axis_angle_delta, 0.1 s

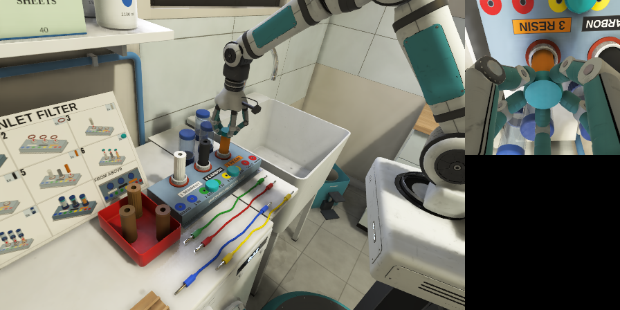R 601 -183 146, 0 0 -100, 96 29 0, 36, tips 0 -25 146, 25 -9 146, 16 22 146, -15 21 146, -24 -8 145. Base. Camera 351 576 599, 23 -79 -57, -92 -36 14

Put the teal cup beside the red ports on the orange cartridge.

position: -0.1 0.0 -0.1; gripper: 2.1; thumb: 0.0 1.8 -0.9; index: -2.4 1.1 -1.4; middle: -1.4 -2.2 -1.4; ring: 1.5 -2.1 -1.4; little: 2.2 0.7 -1.2
base: 0.0 0.0 0.0
